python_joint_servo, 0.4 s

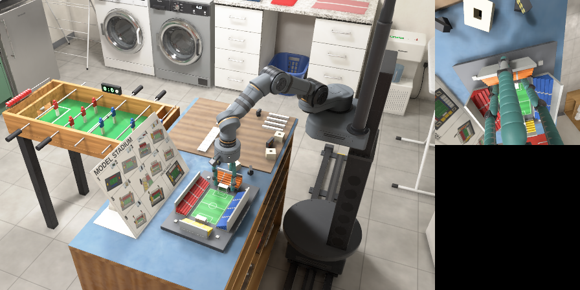R joints -53 -8 54 70 -18 66 106, 380 534 40, 1 0 -100, -89 -46 -1, 70. Torso joints 755. Base. Camera -78 1717 1173, 31 -74 -60, -92 -39 1
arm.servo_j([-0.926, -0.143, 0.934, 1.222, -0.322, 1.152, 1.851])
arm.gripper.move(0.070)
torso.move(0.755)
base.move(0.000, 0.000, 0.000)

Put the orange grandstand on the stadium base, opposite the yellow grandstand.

arm.servo_j([-0.926, -0.144, 0.947, 1.230, -0.313, 1.126, 1.859])
arm.gripper.move(0.061)
